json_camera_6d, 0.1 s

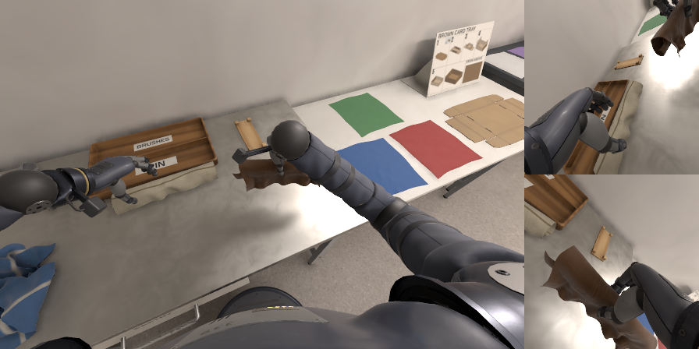R 50 -35 599, 17 55 82, -20 -79 58, 24, tips 18 14 126, 17 54 126, 4 52 128, -13 49 121, -28 49 109. L -318 30 541, 6 44 90, -36 85 -39, 69, tips 15 -5 125, 21 -89 126, 4 -89 125, -13 -89 122, -27 -90 109. Base. Head -9 54. Camera 1470, 0 -58 -81
{"right": {"position": [0.050, -0.035, 0.599], "rotation": [-0.964, 0.264, 0.027, -0.200, -0.791, 0.578], "gripper": 0.024, "thumb": [0.018, 0.014, 0.126], "index": [0.017, 0.054, 0.126], "middle": [0.004, 0.052, 0.128], "ring": [-0.013, 0.049, 0.121], "little": [-0.028, 0.049, 0.109]}, "left": {"position": [-0.318, 0.030, 0.541], "rotation": [0.930, 0.299, -0.212, -0.361, 0.848, -0.389], "gripper": 0.069, "thumb": [0.015, -0.005, 0.125], "index": [0.021, -0.089, 0.126], "middle": [0.004, -0.089, 0.125], "ring": [-0.013, -0.089, 0.122], "little": [-0.027, -0.090, 0.109]}, "base": [0.000, 0.000, 0.000], "head": [-0.151, 0.950]}

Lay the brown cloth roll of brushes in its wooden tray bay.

{"right": {"position": [0.050, -0.035, 0.598], "rotation": [-0.964, 0.264, 0.027, -0.200, -0.791, 0.578], "gripper": 0.010, "thumb": [0.017, 0.050, 0.118], "index": [0.019, 0.035, 0.120], "middle": [0.005, 0.041, 0.122], "ring": [-0.012, 0.048, 0.121], "little": [-0.028, 0.049, 0.109]}, "left": {"position": [-0.318, 0.030, 0.540], "rotation": [0.931, 0.297, -0.212, -0.359, 0.849, -0.388], "gripper": 0.069, "thumb": [0.015, -0.005, 0.125], "index": [0.021, -0.089, 0.125], "middle": [0.004, -0.089, 0.125], "ring": [-0.013, -0.089, 0.122], "little": [-0.027, -0.091, 0.109]}, "base": [0.003, 0.000, 0.023], "head": [-0.151, 0.950]}
